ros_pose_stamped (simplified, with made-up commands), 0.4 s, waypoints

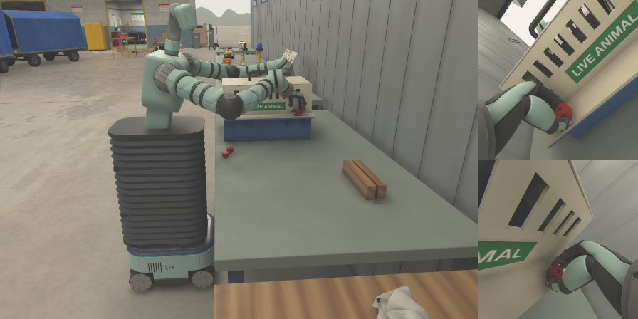R 623 -151 145, 20 10 -98, 86 46 22, 21, tips 11 22 104, 18 54 106, 3 56 106. L 630 184 145, 1 -24 -97, -6 97 -24, 21, tips 14 -22 104, 19 -56 106, 4 -54 105. Base. Camera 283 -1614 507, 5 93 -37, 100 -6 -2
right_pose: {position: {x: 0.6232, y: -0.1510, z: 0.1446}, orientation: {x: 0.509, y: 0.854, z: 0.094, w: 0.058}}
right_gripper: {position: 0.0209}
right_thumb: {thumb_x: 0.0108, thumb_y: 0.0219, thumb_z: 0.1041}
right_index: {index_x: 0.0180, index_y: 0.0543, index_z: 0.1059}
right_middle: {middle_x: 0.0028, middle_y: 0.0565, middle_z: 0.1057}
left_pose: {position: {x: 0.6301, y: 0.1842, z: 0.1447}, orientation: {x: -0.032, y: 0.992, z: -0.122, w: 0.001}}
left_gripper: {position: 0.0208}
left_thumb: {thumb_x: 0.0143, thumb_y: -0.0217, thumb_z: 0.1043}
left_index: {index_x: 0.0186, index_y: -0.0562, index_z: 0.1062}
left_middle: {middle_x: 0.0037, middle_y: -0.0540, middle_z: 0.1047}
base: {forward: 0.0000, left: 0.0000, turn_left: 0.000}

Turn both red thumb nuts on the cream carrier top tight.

right_pose: {position: {x: 0.6226, y: -0.1514, z: 0.1451}, orientation: {x: 0.600, y: 0.791, z: 0.093, w: 0.071}}
right_gripper: {position: 0.0060}
right_thumb: {thumb_x: 0.0144, thumb_y: 0.0343, thumb_z: 0.1011}
right_index: {index_x: 0.0170, index_y: 0.0412, index_z: 0.1017}
right_middle: {middle_x: 0.0039, middle_y: 0.0482, middle_z: 0.1026}
left_pose: {position: {x: 0.6304, y: 0.1842, z: 0.1439}, orientation: {x: 0.073, y: 0.990, z: -0.118, w: -0.012}}
left_gripper: {position: 0.0062}
left_thumb: {thumb_x: 0.0146, thumb_y: -0.0358, thumb_z: 0.1006}
left_index: {index_x: 0.0173, index_y: -0.0413, index_z: 0.1015}
left_middle: {middle_x: 0.0041, middle_y: -0.0491, middle_z: 0.1029}
base: {forward: -0.0001, left: 0.0001, turn_left: 0.000}
